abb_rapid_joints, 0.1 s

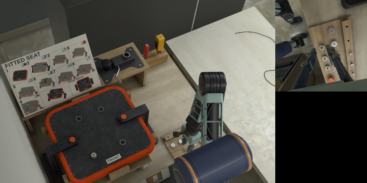R joints 26 44 1 136 49 -1 16, 308 -132 67, 0 0 -100, 100 0 0, 36. Torso joints 410. Base. Camera -265 526 1865, 46 -27 -84, -47 -88 3
MoveAbsJ [25.8,44.5,0.6,136.0,48.8,-0.8,15.6], vmax, fine, tool0;
g_MoveTo 36.0;
Set_torso [409.8];
Set_base [0.0,0.0,0.0];

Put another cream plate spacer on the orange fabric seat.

MoveAbsJ [26.8,45.3,1.4,135.5,48.5,-1.4,15.5], vmax, fine, tool0;
